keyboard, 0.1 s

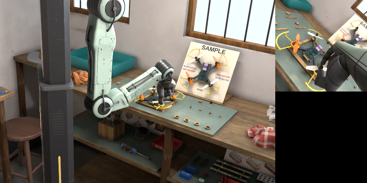R 170 778 1696, 2 100 5, 29 -5 96, 7, tips 23 37 128, 24 75 130, 8 52 84, -14 49 73. Base. Camera 838, 2 40 92, 100 -6 0

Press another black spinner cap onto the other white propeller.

> f2 w1 x1 middle -1 0 1
